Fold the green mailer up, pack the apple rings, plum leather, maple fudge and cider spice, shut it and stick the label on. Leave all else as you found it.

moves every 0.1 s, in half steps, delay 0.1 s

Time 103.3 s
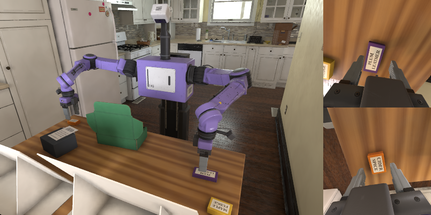C525 R367634525499600500463499407061e378569608 L541634411500600500534500594063e590568478

hold
hold
hold
L500516500
L500534500
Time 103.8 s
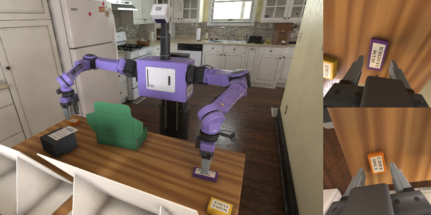C525 R367634525500600500463499407061e378569608 L541635410500600500536500593063e589568478

L500546500
L500546500
L500534500
L500522500
hold
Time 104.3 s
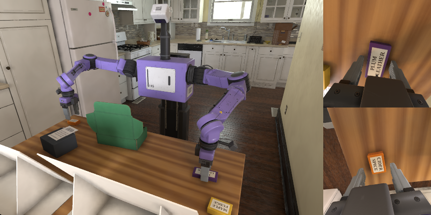C525 R367634525500600500463500407061e378569608 L541644410500600500536500593063e588571477

hold
hold
L500500500500500500479
hold
hold
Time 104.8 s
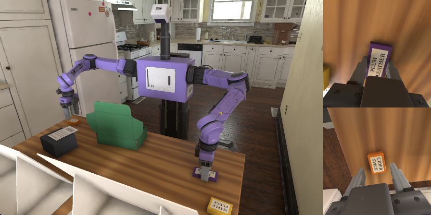C525 R367634525500600500463499407061e378569608 L541644410500600500536500593044e588571477

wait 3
L493458509500498500500
L483422522500494500500
L460416549498476501500e520462516
L442442574500458500500e517470515
L428470591500446500500e508474509
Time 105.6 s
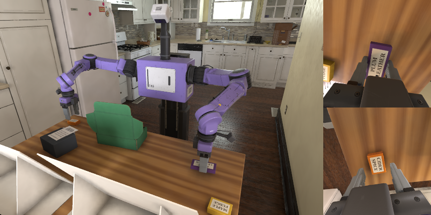C525 R367634525500600500463500407061e378569608 L537633415500600500527500596044e591565479

L423486596502444499500e500476506
L420494599503444501500e491470504
L419494602501444502500e484466503
L420492603501444502500e474462500
L420492603500446500500e466464497
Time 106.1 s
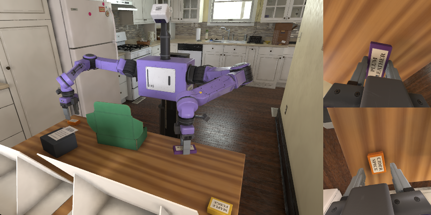C525 R367634525500600500463500407061e378569608 L519630437500600499484501599044e589558480

L419494602503446501500e457462496
L418494598503446501500e446460497
L411494588503444501500e431456497
L403490578501444502500e414456497
L392490563501444502500e397460498
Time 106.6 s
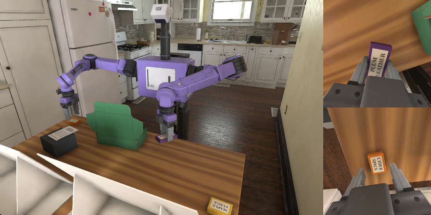C525 R367634525499600500463500407061e378569608 L500628458500600500444500583044e575549479

L384490549501444502500e386466503
L377490539501446502500e378472508
L376490535501446502500e377478517
L376490535501446502500e378486524
L384490534501448502500e386494529
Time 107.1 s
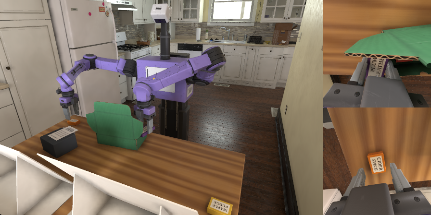C525 R367634525499600500463500407061e378569608 L474626469501600500414501551044e548542482

L413498526501462502500e416502522
L450506515499478503500e451506512
L480508504
hold
hold
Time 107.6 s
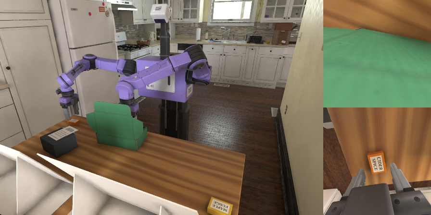C525 R367634525500600500463499407061e378569608 L459627473500600500405500530044e537543485

L500498500500500500500
hold
hold
L499520498
L499540498
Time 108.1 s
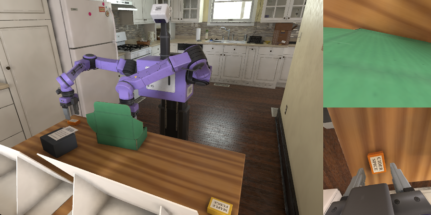C525 R367634525500600500463500407061e378569608 L459626473500600500405500530044e537543485

L502556499
L500554500
L500542500
L500526500
L502512499
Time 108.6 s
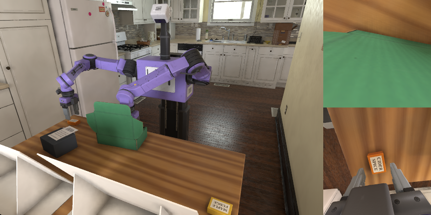C525 R367634525500600500463500407061e378569608 L459637473500600500405500530044e534547484

hold
hold
L500502500500500500509
hold
hold
